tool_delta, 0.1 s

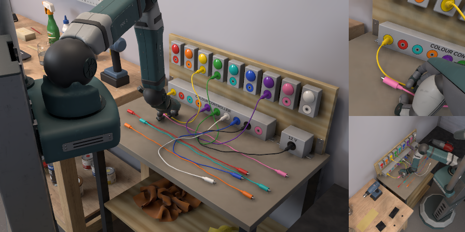R -37 798 1339, -24 91 34, 80 -1 60, 7, tips 18 31 106, 18 62 107, 6 44 74. Base. Camera 1656, 0 51 86, 100 1 0

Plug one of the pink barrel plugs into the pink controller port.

R508503506501500500501t500500500i500501501m500500500 B500500500
